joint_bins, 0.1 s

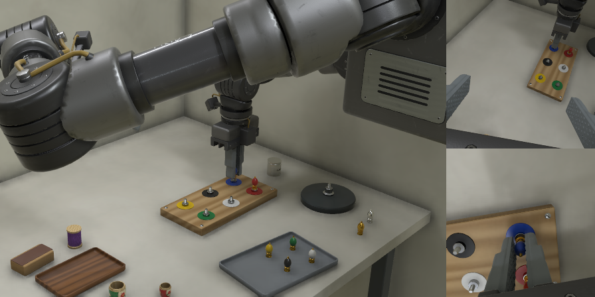R joints 46 4 -29 41 -74 -65 -91, 581 -151 46, -1 0 -100, 4 -100 0, 12. L joints 57 49 -60 94 -50 8 -133, 590 198 278, 28 -74 -61, -96 -26 -11, 110. Torso joints 881. Base. Camera -351 988 771, 59 -69 -42, -75 -66 3

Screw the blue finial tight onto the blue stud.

124 127 138 132 130 119 152 18 128 128 128 128 128 128 128 255 128 128 128 128
